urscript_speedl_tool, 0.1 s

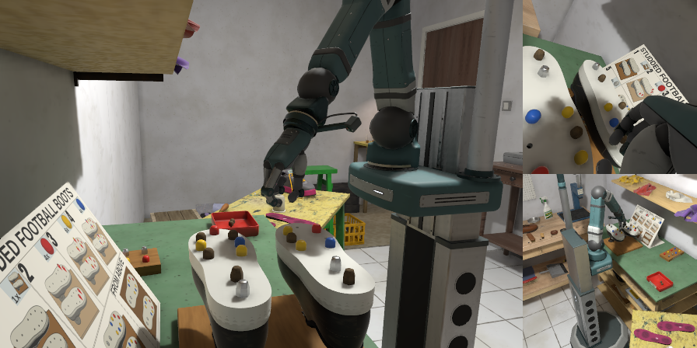R 42 181 641, 0 100 1, -67 0 -74, 12, tips 17 28 106, 17 66 108, 7 43 74. Base. Camera 409, 0 19 98, 100 -1 0

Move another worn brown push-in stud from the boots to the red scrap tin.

speedl(in_tool([0.073, 0.059, 0.014, 0.00, 0.00, -0.12]), a=5)
rq_move(224)
set_thumb([0.000, 0.000, 0.000])
set_index([0.000, 0.000, 0.000])
set_middle([0.000, 0.000, 0.000])
set_base([0.000, 0.000, 0.00])
